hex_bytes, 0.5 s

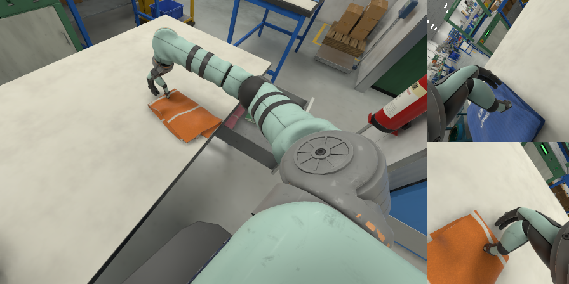R -136 476 515, 26 95 -17, -80 31 51, 46, tips 13 10 104, 17 68 105, 3 69 105. L -410 303 14, 0 100 0, 67 0 -74, 40, tips 13 -13 104, 18 -65 105, 3 -66 105. Base. Head -43 49. Camera 1306, 10 83 55, 99 -13 0

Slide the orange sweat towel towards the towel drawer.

80481C7E67968028006E6800800800800800800800800800800800800800800800810800800800800800800800800800800800800800800
